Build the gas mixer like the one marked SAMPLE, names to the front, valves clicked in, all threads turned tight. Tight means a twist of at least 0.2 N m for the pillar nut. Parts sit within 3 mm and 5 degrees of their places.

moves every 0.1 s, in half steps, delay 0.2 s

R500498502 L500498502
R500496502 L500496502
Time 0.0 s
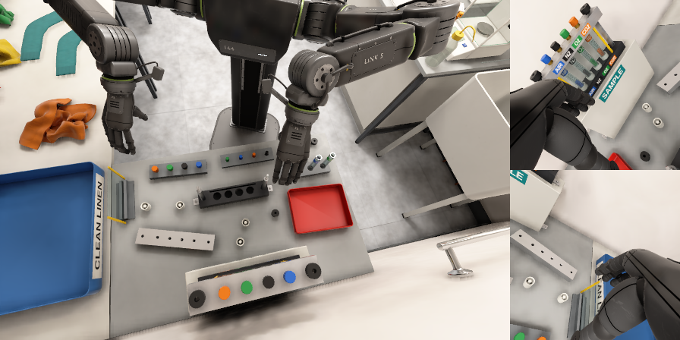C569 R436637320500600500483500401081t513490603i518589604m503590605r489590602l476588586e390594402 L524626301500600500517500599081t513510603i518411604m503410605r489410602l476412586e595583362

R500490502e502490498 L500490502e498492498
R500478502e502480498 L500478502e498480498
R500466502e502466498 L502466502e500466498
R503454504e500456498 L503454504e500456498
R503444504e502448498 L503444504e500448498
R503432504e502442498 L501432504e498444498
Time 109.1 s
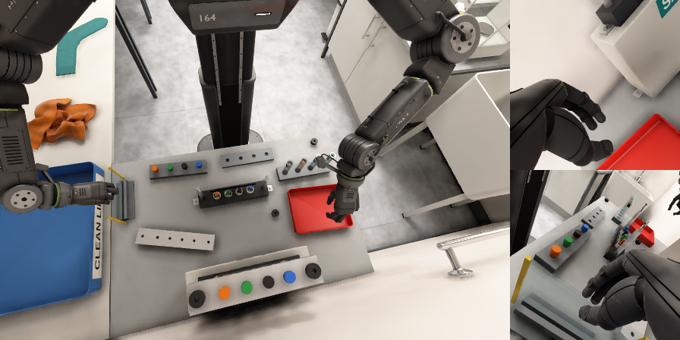C569 R401683294503599515597494522007t513529605i520549606m506549606r492534555l482533550e382599339 L567665283500600500496500600020t513477604i520444606m506444605r492466555l482467550e610590360

Rt500501499i500499499m500499499
Rt500506497i499497498m499498497r500500499l500500499
Rt501511496i498496498m499496497r500500497l500500498
Ri499496498
R500486502i499495498l501500498
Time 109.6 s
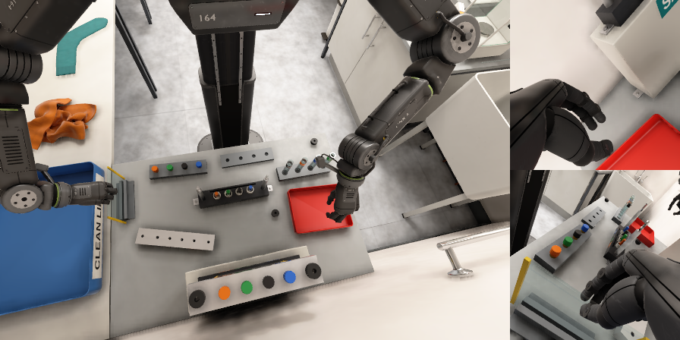C569 R401684294503599515597494522001t513531604i520545605m505545605r492534555l482533550e382599339 L567665283500600500496500600020t513477604i520444606m506444605r492466555l482467550e610590360

R501466504m500495498r500500498l501500498e482470501
R509444505500508500500r500500498e467446509
R521424509500520498500r500500498l500500498
R545422518502534498500
R571436528503544495500r499500498l500500498
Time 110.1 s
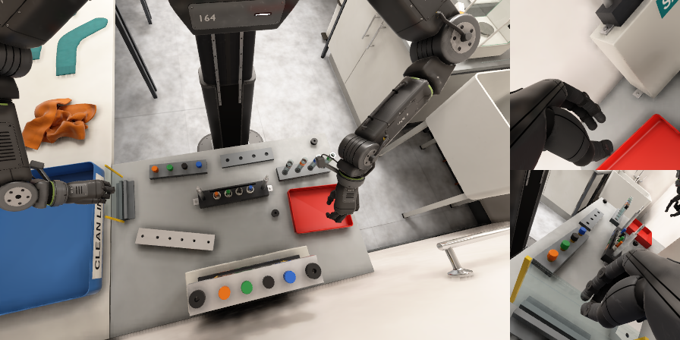C569 R402678294503599515598494521000t513532604i520545605m506545605r492534551l483533547e380596340 L567665283500600500496500600020t513477604i520444606m506444605r492466555l482467550e610590360

R575458530503540495500
R556478522501528496500
Rr500501498l500501498
R511496505
hold
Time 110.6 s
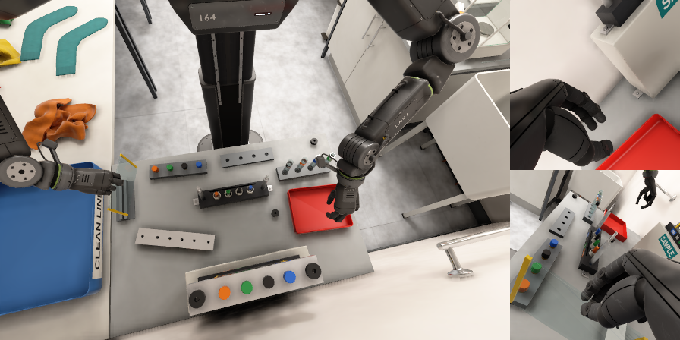C569 R413669299508599515600493497000t513532604i520545605m506545605r491534549l482533545e372582345 L567665283500600500496500600020t513477604i520444606m506444605r492466555l482467550e610590360

hold
hold
Re502518512
R502498502e503530520
Re506542527
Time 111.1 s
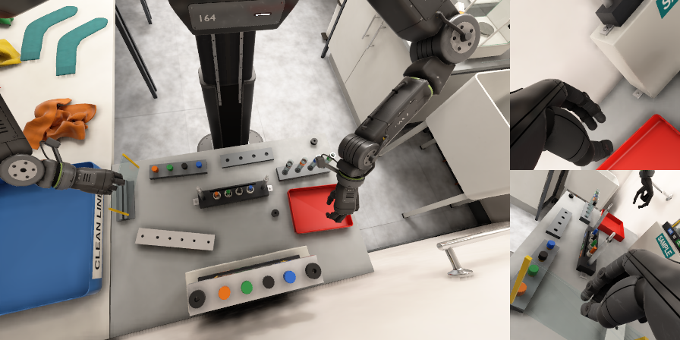C569 R414668299509599514600492496000t513532604i520545605m506545605r492534548l482534543e372581346 L567665283500600500496500600020t513477604i520444606m506444605r492466555l482467550e610590360

Re508548531
R498498502500500500500e511554535
Re516562538
Re522566539
hold
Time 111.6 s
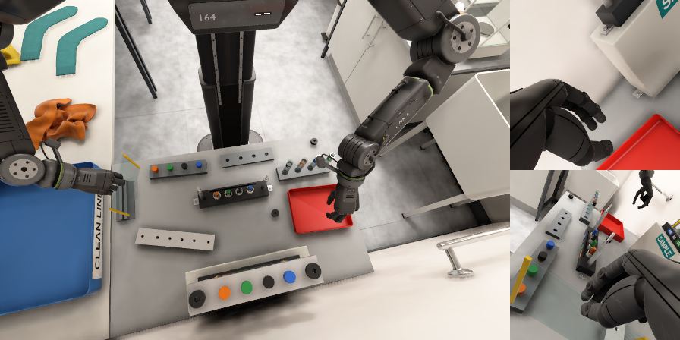C569 R414668298509599515600492496000t513532604i520545605m506545605r492534548l482534543e373588351 L567665283500600500496500600020t513477604i520444606m506444605r492466555l482467550e610590360

hold
hold
hold
hold
R534492513502516500500e497500521
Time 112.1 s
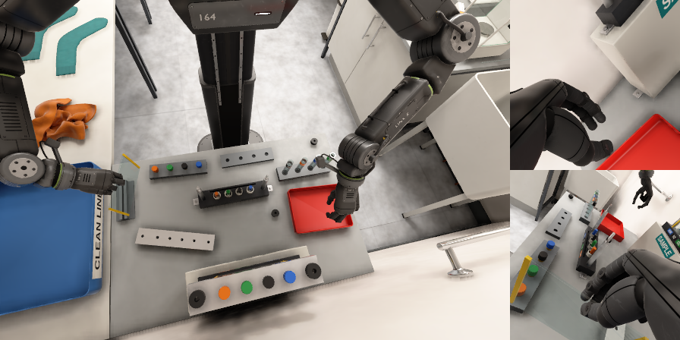C569 R414668298509599515600492496000t513532604i520545605m506545605r492534548l482534543e375597356 L567665283500600500496500600020t513477604i520444606m506444605r492466555l482467550e610590360

R568486525502532498500e491496538
R596480535501546496500e489490548
R607478539501550494500e489488548
R611480539501552494500e491488540
R611482539501552494500
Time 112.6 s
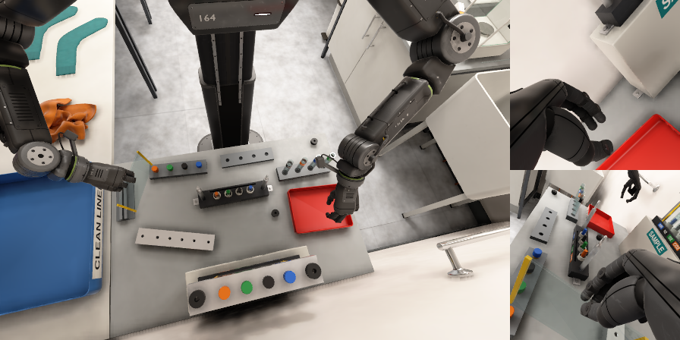C569 R424667302512598514598491480000t513532604i520545605m506545605r492534548l482534543e374596360 L567665283500600500496500600020t513477604i520444606m506444605r492466555l482467550e610590360

R612482537501552494500
R613482539499552492500e511522535
R615482538499550492500e535562560
R617482538497550492500e568602591
R616484536497552492500
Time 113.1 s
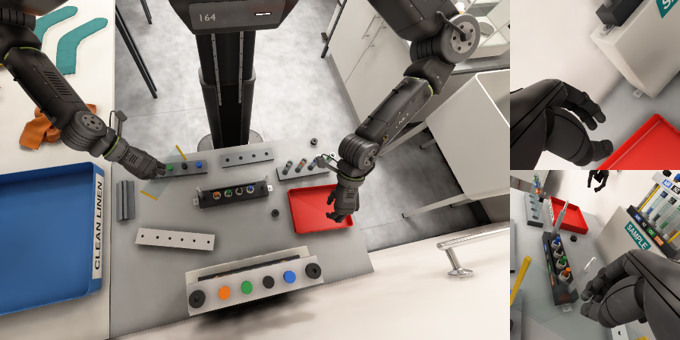C569 R446664309518598510584489447000t513532604i520545605m506545605r492534548l482534543e373595367 L567665282500600500496500600020t513477604i520444606m506444605r492466555l482467550e610590360

R614484532497554494500
R613486526497554494500
R612488522497552496500
R613490514497552496500
R612494504497552496500e696558583
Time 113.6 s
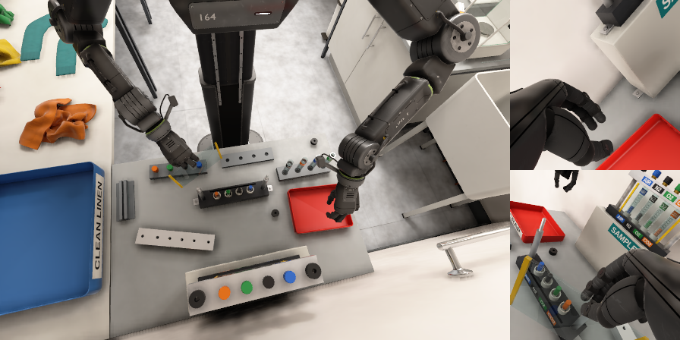C569 R469662315525597501560485421000t513532604i520545605m506545605r492534548l482534543e393617388 L567665283500600500496500600020t513477604i520444606m506444605r492466555l482467550e610590360

R603500487497550496500e671542548
R589508473495546497500e635530515
R563520473495536497500e584520494
R538530481498524498500e543512490
R515526492498514498500e515506494
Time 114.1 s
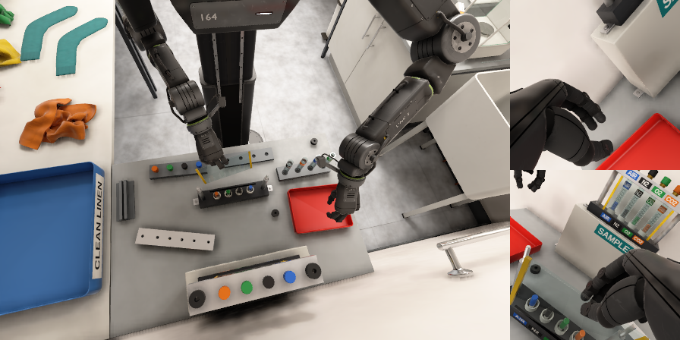C569 R490662314525596490529483406000t513532604i520545605m506545605r492534548l482534543e428629402 L568665283500600500496500600020t513477604i520444606m506444605r492466555l482467550e610590360

hold
hold
R498500502
hold
hold
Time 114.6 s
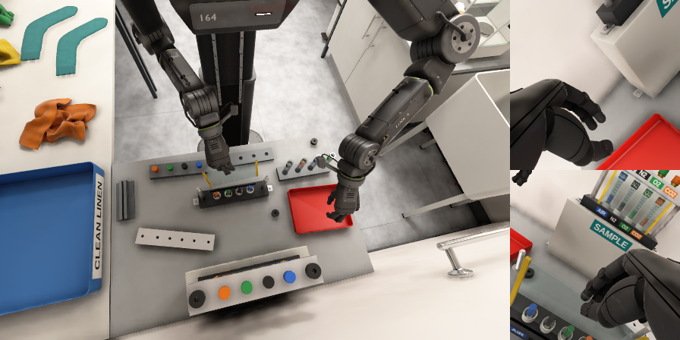C569 R494666311525596487521482404000t513532604i520545605m506545605r492534548l482534543e434631401 L567665283500600500496500600020t513477604i520444606m506444605r492466555l482467550e610590360

hold
hold
R494500501
hold
hold
hold
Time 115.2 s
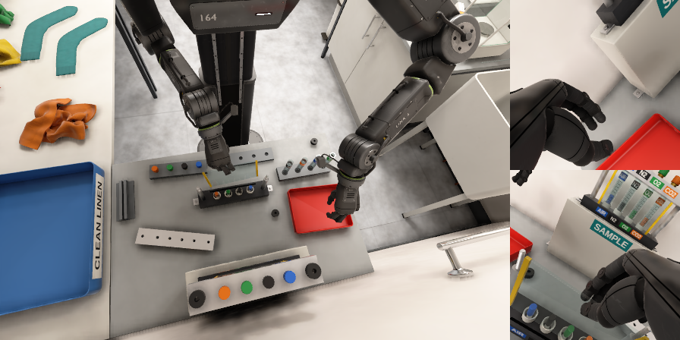C569 R493666311525596487521482404000t513532604i520545605m506545605r492534548l482534543e434631401 L568665283500600500496500600020t513477604i520444606m506444605r492466555l482467550e610590360

hold
R498502500496502501500t502510496r500501499l500501500e498500500
R498508500494504501500e496498501
R498518500494504501500e485500494
R498528500e476502485
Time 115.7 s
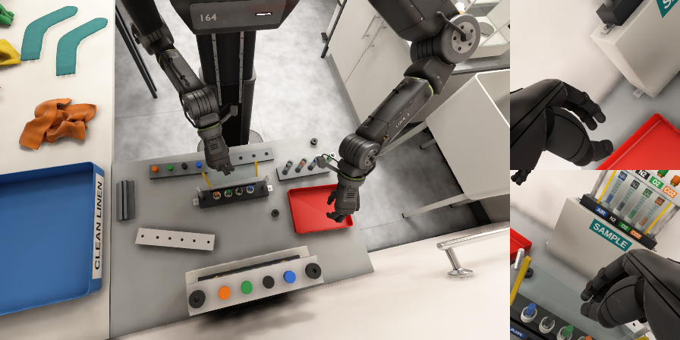C569 R493666311525596486520481404000t513532604i520545605m506545605r492535547l482535543e433631401 L568665283500600500496500600020t513477604i520444606m506444605r492466555l482467550e610590360

R498536500e468506476
R498540500e468506472
R496536501e472506474
R498528500e479504479
Re486502486
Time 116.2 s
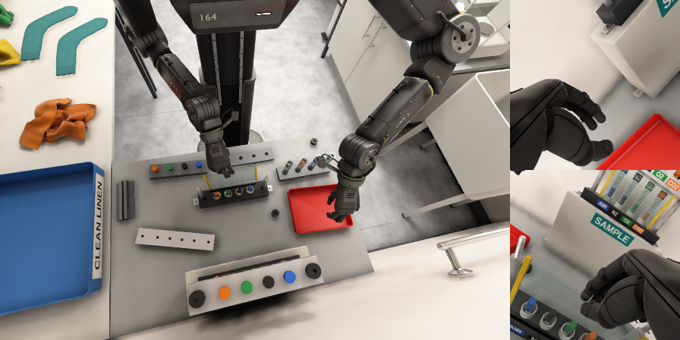C569 R493673311524596484519479404000t513532604i520545605m506545605r492535547l482535543e429631398 L568665283500600500496500600020t513477604i520444606m506444605r492466555l482467550e610590360

R498508502
hold
hold
hold
hold
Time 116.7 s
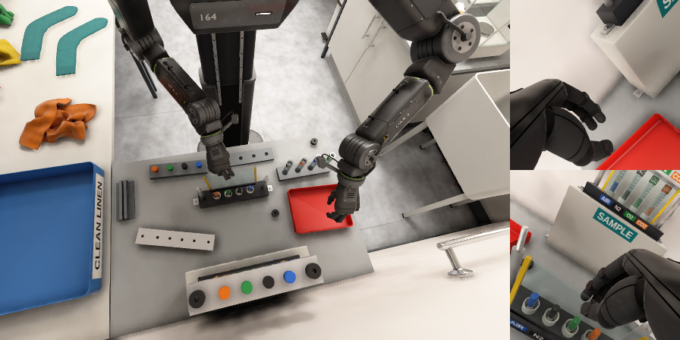C569 R493676311524596484519479404000t513532604i520545605m506545605r492535547l482535543e426632395 L568665283500600500496500600020t513477604i520444606m506444605r492466555l482467550e610590360

R498500500496500499500
R498502500494500499500e491502495
R500504500492498497500e487502492
R500504500
R498504498496500499500e491500491
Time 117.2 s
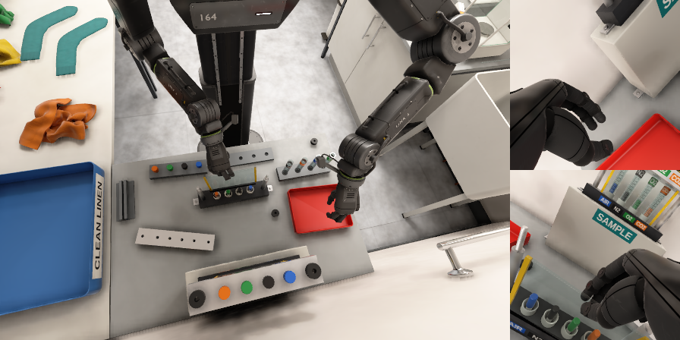C569 R493676311525595482519477405000t513532604i520545605m506545605r492535547l482535543e426632395 L568665283500600500496500600020t513477604i520444606m506444605r492466555l482467550e610590360

R498504500
R496504503498500500500
R497502507
hold
R497500507
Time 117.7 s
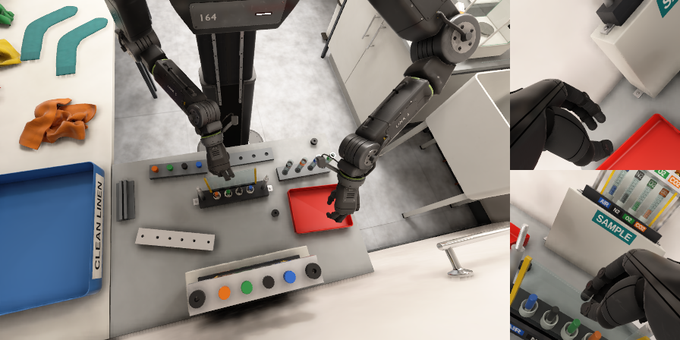C569 R493677310525595480519474405000t513532604i520545605m506545605r492535547l482535543e424632394 L568665283500600500496500600020t513477604i520444606m506444605r492466555l482467550e610590360

R499500504502500500500
R498500502504500499500
R499500496506500501500
R501500492508500501500t501509497m499495497r500501500
R500500488508500503500
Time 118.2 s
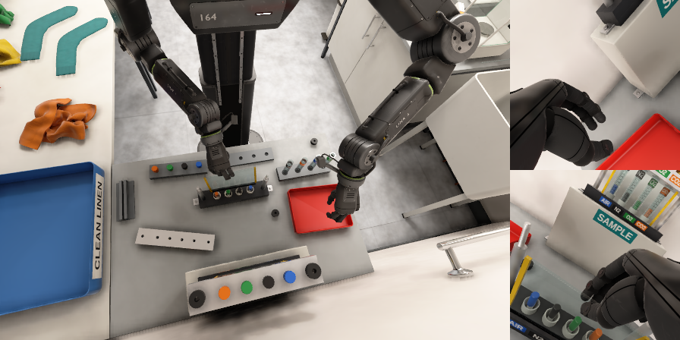C569 R493677311525595481519475405000t513532604i520545605m506545605r492535547l482535543e424632394 L568665283500600500496500600020t513477604i520444606m506444605r492466555l482467550e610590360

R500500486510500503500
R500498484510500503500
R498500486512500502500
R496500488509500505500
R495502493507500505500
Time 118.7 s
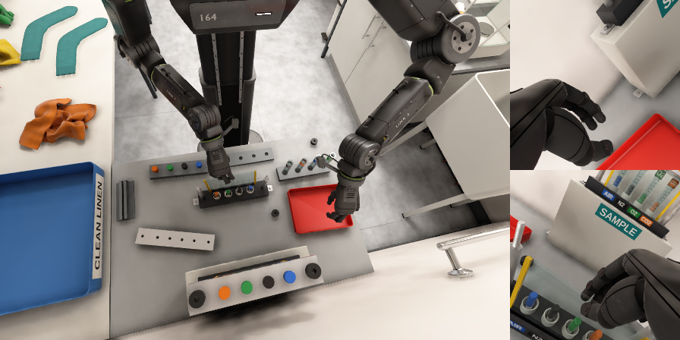C569 R493678308524596487520482404000t513532604i520545605m505544605r492536547l482535543e424633390 L568665283500600500496500600020t513477604i520444606m506444605r492466555l482467550e610590360

R498504498501500506500
R502508502499500506500
R507510503499500508500
R507512503499500506500
R507512503499500506500e509504493
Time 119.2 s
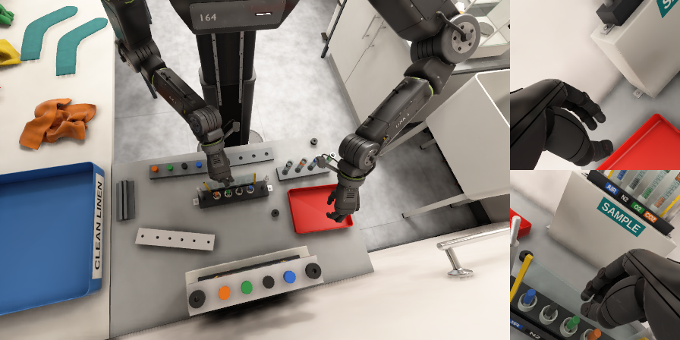C569 R493679307520597490520486403000t513532604i520545605m505544605r492536547l482535543e425634387 L568665283500600500496500600020t513477604i520444606m506444605r492466555l482467550e610590360

R505512503499500504500e503504492
R505512503499500504500e503504490
R503510504
R500506502
hold
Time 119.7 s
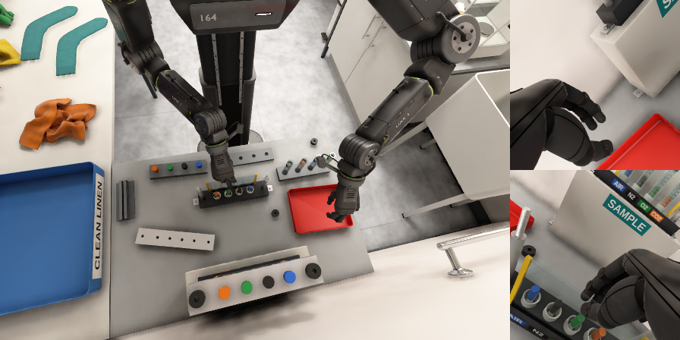C569 R495682307516598489521486403000t513532604i520545605m505544605r492536547l482535543e427635386 L568665283500600500496500600020t513477604i520444606m506444605r492466555l482467550e610590360

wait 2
Rt500505499i499497499m500498499 Lt500505500i500495500m500495500
Rt500499500i500499500m500499500
Ri500501500m500501500
Rt500499500i500502500m500502500
Rt500498500i500503500m500503500 Lt500501500
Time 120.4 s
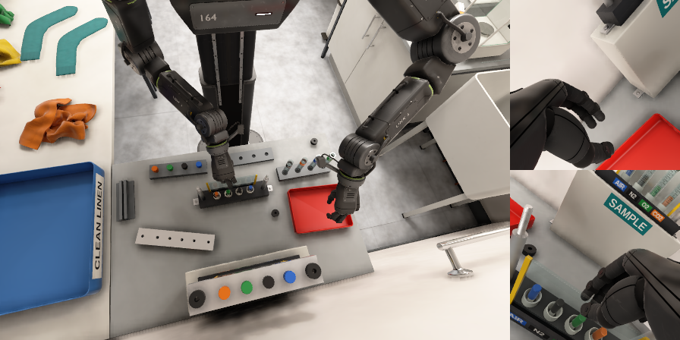C569 R495682307516598489521486403001t513531604i520545605m505545605r492536547l482535543e427635385 L568665283500600500496500600027t513480604i520440606m506441605r492466555l482467550e610590360

Rt500497500i500503500m500503500
Rt500495500i500507500m500507500r500499503l500499502
Rl500498503
Rr500498506l500498505
hold
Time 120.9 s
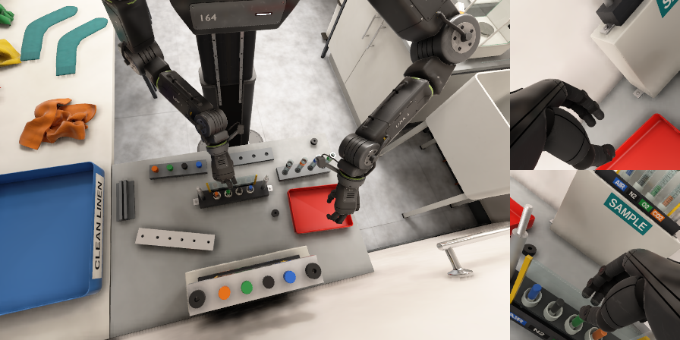C569 R495682307516598489521486403009t513528604i520549605m505549605r492536548l482535543e427635385 L568665283500600500496500600030t513482604i520439606m506439605r492466555l482467550e610590360

R498488500r500500503l501500503 L498498512500504500500
R498468500r500500502 L498498529500514500500
R485444494500498502500l500500501 L501498548500526498500
R465426481503496506500r500500502l500500501 L501498566500538498500
R436420465505492507500 L501498577500544500500
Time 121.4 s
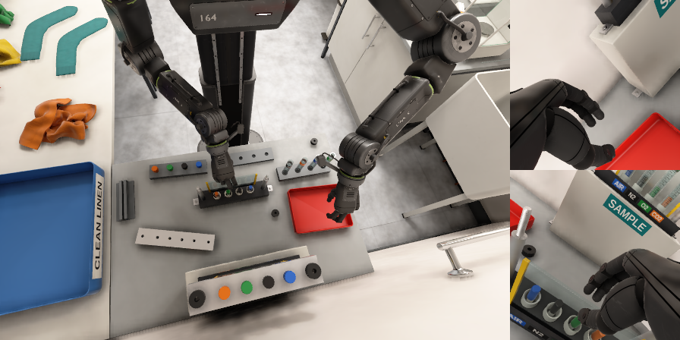C569 R495681307516598489521486403016t513525604i520554605m505554605r492534554l482533549e427635385 L568665284500600500498500600030t513482604i520439606m506439605r492466555l482467550e611590361

R410426448505490509500 L501498581500546500500
R390438437505490509500e402474425 L499498581500546500500
R377452431505490509500 L502498583502546500500
R372466427505490509500 L500498583502548500500
R370478426505490509500 L502498583502548502500e519454536
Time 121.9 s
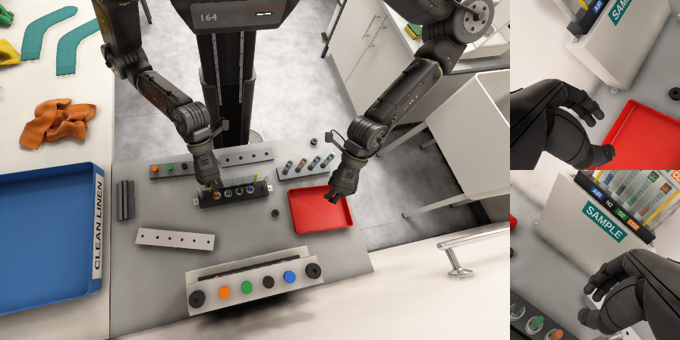C569 R482667300512599493526490404016t513525604i520554605m505554605r492534556l482533550e415633377 L568665298500600499526500596030t513482604i520439606m506439605r492466555l482467550e616585371

R372490427505490509500 L502498583500548502500e517454532
R374500427505490509500 L504498582500546502500e514454528
R397504440503492508500 L502498570500538500500
R432502463 L500498544500524500500
hold
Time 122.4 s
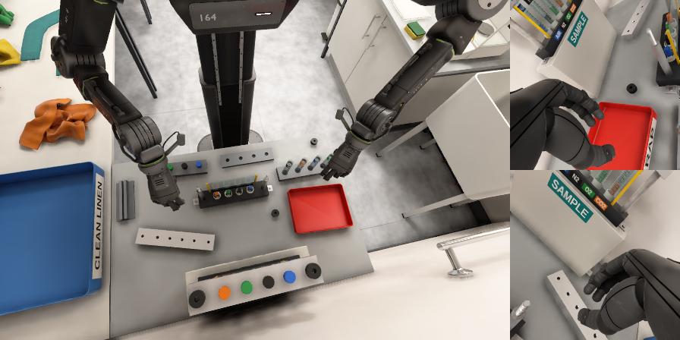C569 R457663285506600497533496406016t513525604i520554605m505554605r492534556l482533550e395622364 L569665314500600500557500583030t513482604i520439606m506439605r492466555l482467550e620576379

R489498495500500502500 L499500508
hold
R500500502
hold
hold
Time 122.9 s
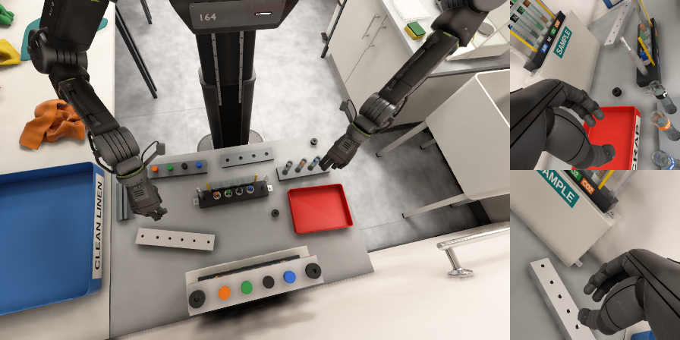C569 R448663280503600498535497407016t513525604i520554605m505554605r492534556l482533550e390617360 L569665320500600500565500576030t513482604i520439606m506439605r492466555l482467550e621573381

R501500504
R503500504
hold
hold
R500500502
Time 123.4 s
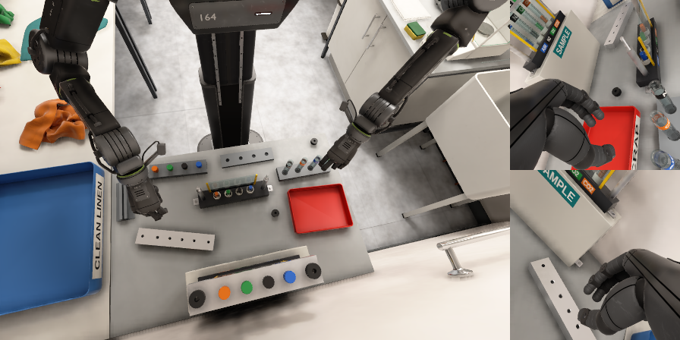C569 R449663281503600499535498407016t513525604i520554605m505554605r492534556l482533550e390617361 L569665320500600500565500576030t513482604i520439606m506439605r492466555l482467550e621573381

hold
hold
hold
hold
Le500512512
Le498528527
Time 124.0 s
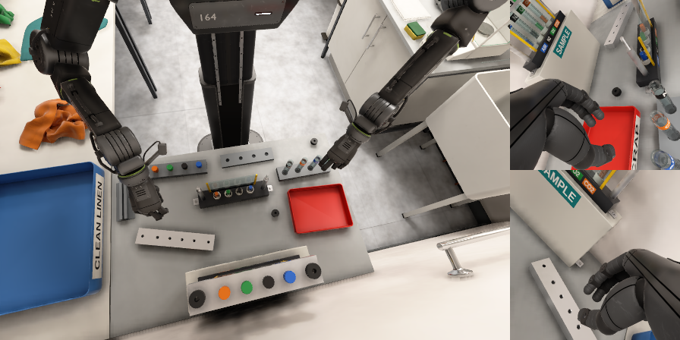C569 R449664281503600499535498407016t513525604i520554605m505554605r492534556l482533550e391618361 L569665320500600500565500576030t513482604i520439606m506439605r492466555l482467550e621573381

Le497534533
Le497532533
Le494532529
Le494532529
Le492534529
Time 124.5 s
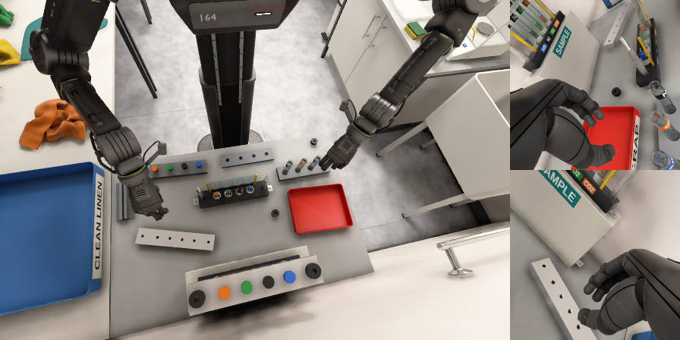C569 R449664281503600499535498407016t513525604i520554605m505554605r492534556l482533550e391618361 L569665320500600500565500576030t513482604i520439606m506439605r492466555l482467550e621578385

Le490536530
Le488538532
Le484542533
Le483544535
Le477552538
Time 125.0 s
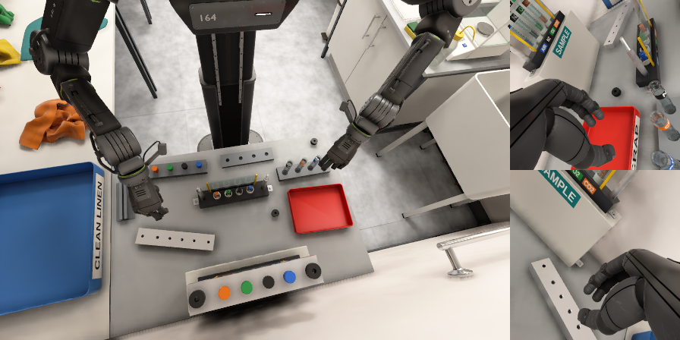C569 R449664281503600499535498407016t513525604i520554605m505554605r492534556l482533550e391618361 L569665320500600500565500576030t513482604i520439606m506439605r492466555l482467550e619584391

L498498502500500500500e471558540
Le464568544
Le452578547
Le438590549
L502500502e434586544
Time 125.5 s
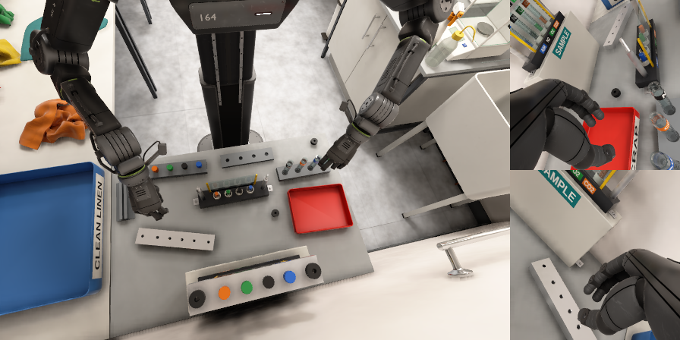C569 R449664281503600499535498407016t513525604i520554605m505554605r492534556l482533550e391618361 L568665320500600500565500576030t513482604i520439606m506439605r492466555l482467550e615595399

Le450560529
hold
hold
hold
L500498502
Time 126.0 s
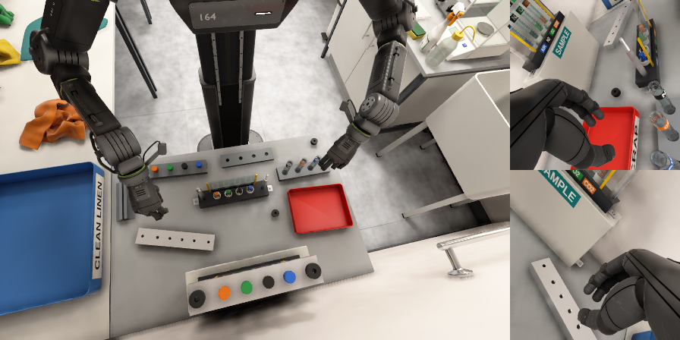C569 R449664281503600499535498407016t513525604i520554605m505554605r492534556l482533550e391618361 L569665320500600500565500576030t513482604i520439606m506439605r492466555l482467550e604609406

hold
R490500499 L499498510500506500500
R467504484500498502500 L501500532500518500500
R445508471503496504500 L502504554500532500500
R441508466503494506500 L503518562500542500500
R449508471 L502532556500542500500
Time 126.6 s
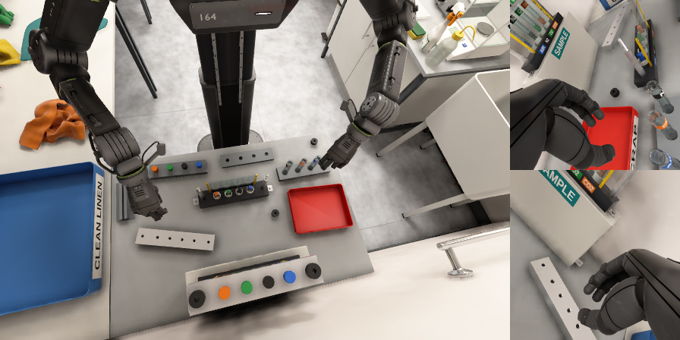C569 R448664280503600499536498407016t513525604i520554605m505554605r492534556l482533550e390617360 L569665321500600500567500574030t513482604i520439606m506439605r492466555l482467550e605608407

R467504482 L501540538500534500500
L501538520500522500500
L499526508500512500500
hold
hold
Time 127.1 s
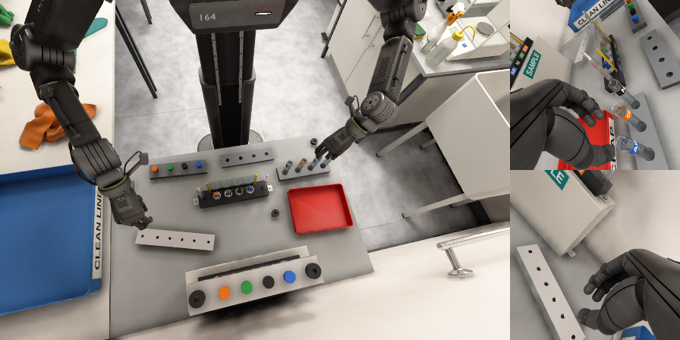C569 R439665275500600500538500408016t513525604i520554605m505554605r492534556l482533550e386613357 L569671331500600500583500555030t513482604i520439606m506439605r492466555l482467550e608603409

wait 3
L500498502
L502498502
R500498502
hold
L500500502
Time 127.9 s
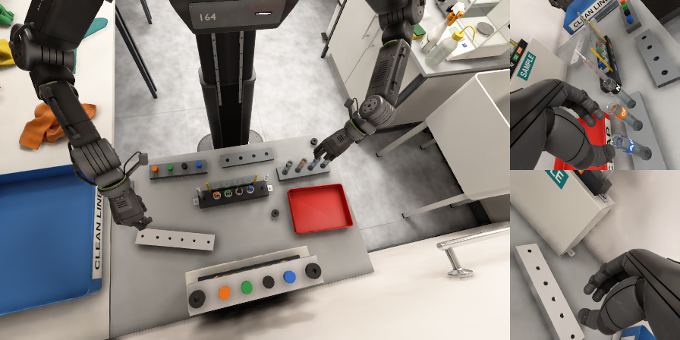C569 R439665275500600500538500408016t513525604i520554605m505554605r492534556l482533550e386612357 L569672331500600500585500553030t513482604i520439606m506439605r492466555l482467550e607604408

hold
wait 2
L501514504t500497500i500503500m500503500
L501530504500498500500t500496500m500502500
L501544504t500498500
L500548502498496500500t500497500i499503500m500501500
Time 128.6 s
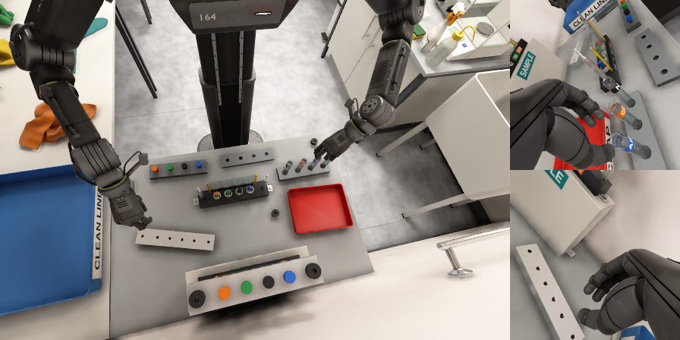C569 R439665275500600500538500408016t513525604i520554605m505554605r492534556l482533550e386613357 L570673331500600500585500553027t513481604i520440606m506441605r492466555l482467550e607604408

L500544502t499500500i500501500
L499534504t500501500
L499520504t500501500i500499500
hold
hold
